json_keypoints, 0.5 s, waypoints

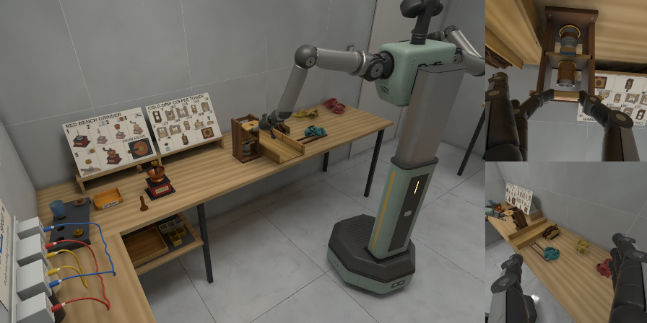R 521 -340 568, 51 79 -34, 85 -52 6, 126, tips 0 -75 145, 23 74 147, 0 74 147, -23 74 147. L 386 675 248, 78 17 -60, -22 97 -1, 29, tips 0 24 144, 23 -87 141, 0 -22 146, -23 -80 145. Base. Camera -1095 1250 997, 81 -26 -52, -32 -95 -3
{"right": {"points": [460.5, -435.1, 609.4, 459.1, -302.3, 563.8, 583.5, -378.3, 572.4], "thumb": [0.0, -75.3, 145.1], "index": [23.0, 73.7, 146.7], "middle": [0.0, 73.7, 146.7], "ring": [-23.0, 73.7, 146.7]}, "left": {"points": [292.4, 654.1, 320.3, 380.5, 698.6, 247.8, 391.4, 650.9, 248.3], "thumb": [0.0, 24.5, 144.1], "index": [23.0, -87.1, 141.2], "middle": [0.0, -22.2, 145.8], "ring": [-23.0, -79.5, 145.0]}, "base": [0.0, 0.0, 0.000]}

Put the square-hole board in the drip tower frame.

{"right": {"points": [460.8, -435.2, 609.4, 459.5, -302.3, 563.7, 583.9, -378.4, 572.4], "index": [23.0, 73.6, 146.8], "middle": [0.0, 73.6, 146.8], "ring": [-23.0, 73.6, 146.8]}, "left": {"points": [344.6, 666.6, 321.1, 434.3, 703.7, 248.5, 441.9, 670.3, 248.9], "thumb": [0.0, -3.9, 131.6], "index": [23.0, -87.0, 141.3], "middle": [0.0, 19.3, 122.9], "ring": [-23.0, -79.4, 145.0]}, "base": [0.0, -0.1, 0.000]}
